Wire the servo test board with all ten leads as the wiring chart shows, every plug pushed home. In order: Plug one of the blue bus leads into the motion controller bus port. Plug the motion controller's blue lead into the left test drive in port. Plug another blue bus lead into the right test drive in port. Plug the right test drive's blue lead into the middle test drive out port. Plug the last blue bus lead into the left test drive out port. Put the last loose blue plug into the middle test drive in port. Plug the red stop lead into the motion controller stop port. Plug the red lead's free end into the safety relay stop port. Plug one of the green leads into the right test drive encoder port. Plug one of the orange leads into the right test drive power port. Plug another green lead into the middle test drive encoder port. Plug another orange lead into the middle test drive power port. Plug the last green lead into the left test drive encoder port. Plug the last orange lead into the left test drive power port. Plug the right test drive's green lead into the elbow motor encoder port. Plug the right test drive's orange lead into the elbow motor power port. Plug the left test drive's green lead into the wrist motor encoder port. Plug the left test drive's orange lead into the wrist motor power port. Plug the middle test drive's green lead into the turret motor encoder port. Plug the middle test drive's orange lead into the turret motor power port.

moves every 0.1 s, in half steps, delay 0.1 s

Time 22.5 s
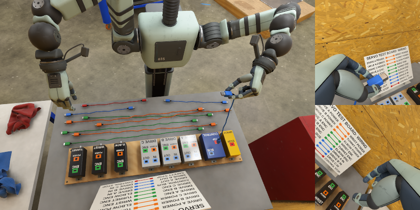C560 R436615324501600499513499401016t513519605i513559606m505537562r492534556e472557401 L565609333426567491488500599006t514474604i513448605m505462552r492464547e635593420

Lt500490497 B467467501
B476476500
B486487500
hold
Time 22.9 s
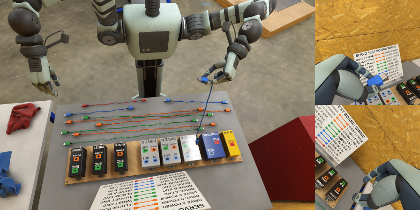C560 R420615336501600499513499401016t513519605i513559606m505537562r492534556e456557412 L549609345427567490487500599006t513474604i513448605m505462552r492464547e619593432

hold
hold
hold
hold
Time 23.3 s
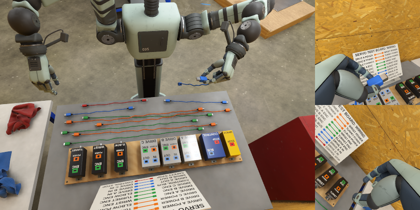C560 R421615336500600500513500401016t513519605i513559606m505537562r492534556e455557413 L550609345426567490487500599006t513474604i513448605m505462552r492464547e618593434

hold
hold
hold
hold
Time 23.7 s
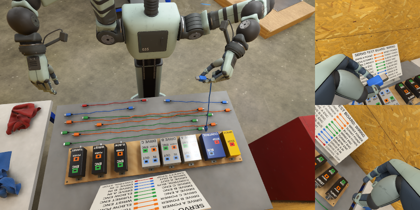C560 R420615337500600500513499401016t513519605i513559606m505537562r492534556e455557414 L549609346427567490487500599006t513474604i513448605m505462552r492464547e618593434

hold
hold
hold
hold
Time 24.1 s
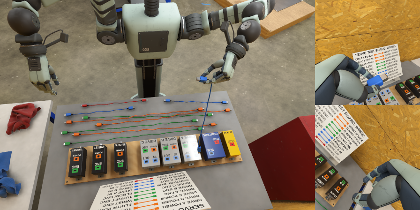C560 R421615337500600500513500401016t513519605i513559606m505537562r492534556e455557414 L550609345426567490487500599006t513474604i513448605m505462552r492464547e618593434

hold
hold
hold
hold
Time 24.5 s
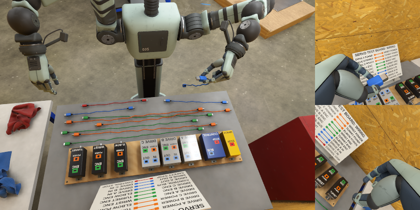C560 R420615337500600500513500401016t513519605i513559606m505537562r492534556e455557414 L549609346426567490487500599006t513474604i513448605m505462552r492464547e618593434

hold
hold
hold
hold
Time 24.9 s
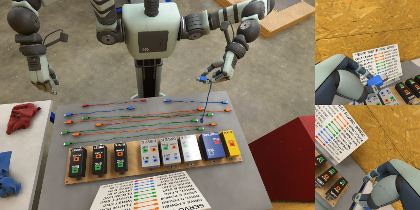C560 R420615337500600500513500401016t513519605i513559606m505537562r492534556e455557414 L550609345426567490487500599006t513474604i513448605m505462552r492464547e618593434

R511506500498498501500e515504488 L496510517500516500500
R523512498497494503500e529508480 L494522530498530501500e518538495
R534518493497492503500e531510482 L498532539498540501500e520544497
R539520491495490504500 L498536544500546500500i502510497e516536498
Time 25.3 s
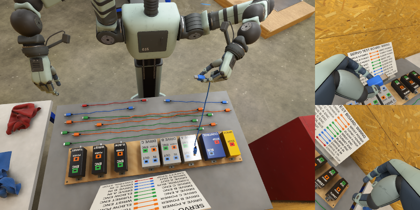C560 R422617336499600499515499401016t513519605i513559606m505537562r492534556e458558412 L548611349426567498498500600006t513474604i513448605m505462552r492464547e620597434

R544524492494488507500 L494536545500548500500
R548528490494486507500 L490534547500550500500
R551532489493486505500 L489534545500548500500
R557536487493484505500e533510496 L489536545498548501500
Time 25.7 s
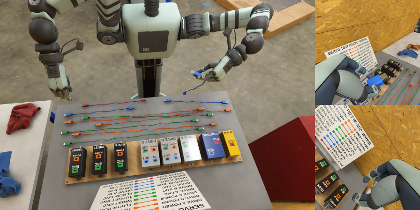C560 R432622334495600495523496403016t513519605i513559606m505537562r492534556e465560410 L548619358430567524532500595006t513474604i514448605m505462552r492464547e623603433

R563538486492484507500e524506506 L489538545500548500500
R567538485492482507500e513500512 L489536545500548500500
R569540484491480510500e508500510 L490536547500548500500
R571542484491480510500e510502503 L488538547500548500500
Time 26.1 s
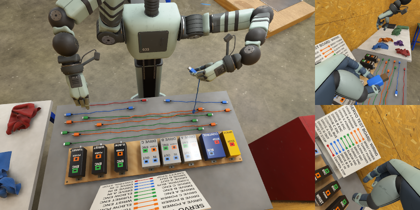C560 R446630330491599489535493407016t513519605i513559606m505537562r492534556e471561411 L547628368443567547563500577006t513474604i514448605m505462552r492464547e622604430

R575544484490480508500e503502497 L487544544497548499500
R581548482490478508500e496500491 L488552541494544496500
R581548482491478510500e492502484 L490560530489530494500
R583550481489478511500e490504474 L492568518484518491500
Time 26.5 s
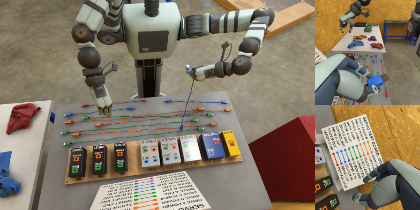C560 R463639325486597480550490414016t513519605i513559606m505537562r492534556e471561411 L545637378463569562586500551006t513474604i514448605m505462552r492464547e620602424

R583548481488478509500e489508466 L495572508479508489500
R587550482488476509500e489514455 L498572501476506488500
R587550482489476511500e493518447 L506570487472506487500e491488486
R585550480489476511500e495524442 L513566472467506487500
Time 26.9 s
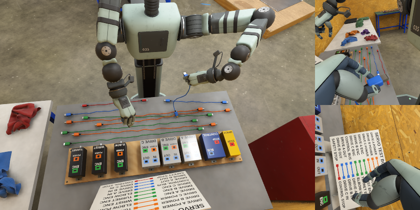C560 R481650320483594470565488425016t513519605i513559606m505537562r492534556e469563405 L545653380474579555591500542006t513474604i514448605m505462552r492464547e619601422

R586550480489476511500e496532435 L520556456463506486500t502490498i500509497
R586552480489478511500e499540432 L526548445462506485500
R585548480488478509500e512544436 L531542441459506483500
R583548481490478508500e518550442 L533540440459508483500
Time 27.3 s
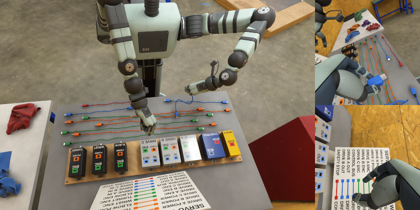C560 R500661315481590460577489438016t513519605i513559606m505537562r492534556e469569392 L550667370485593534593501537006t513474605i513448605m505462552r492464547e616599418

R581548482491478510500e521556443 L534538438458508486500
R580548484489478511500e514562441 L534538438458506486500
R577544483488478509500e516564447 L535536435458506486500
R575544482490478508500e517568450 L536536437461506487500
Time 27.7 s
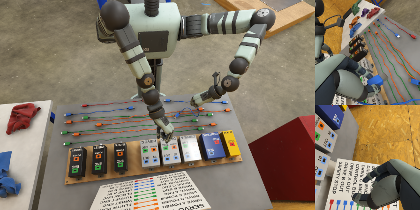C560 R518672310482585451587491452016t513519605i513559606m505537562r492534556e472580380 L558675355497600505595502531006t514474605i513448605m505462552r492464547e615599415

R571542484490480508500e518570457 L535534435461508487500
R567540485492482507500e517572461 L535534435459508488500
R563536486492482507500e518572468 L537532434460506490500
R560532488491484505500e518570474 L538530436460506492500
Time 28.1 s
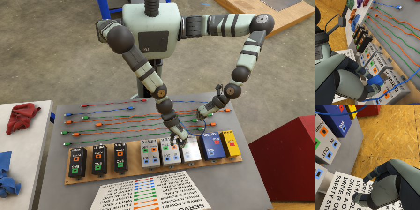C560 R534681305484581443594494466016t513519605i513559606m505537562r492534556e476594371 L567683339505597476597501524006t514474605i513448605m505462552r492464547e615603411

R554532490491484505500e517572476 L539532434460508490500
R550530490493486505500e520566486 L539532434460508490500
R543526490495488504500e523560493 L537530434460506492500
R538520492495488504500e522554496 L537530434460506492500
